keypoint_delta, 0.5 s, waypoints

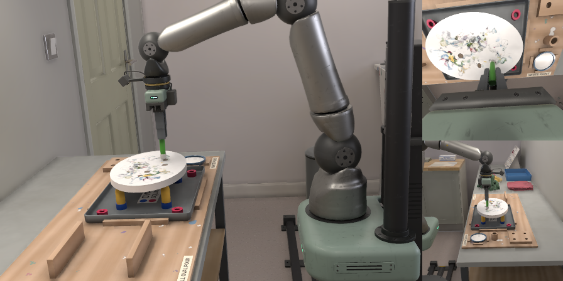R -150 332 1313, 0 100 0, 9 0 100, 13. Base. Camera 1317, -2 26 96, 100 7 0

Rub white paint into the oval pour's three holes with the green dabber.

R506506498501500513499500487
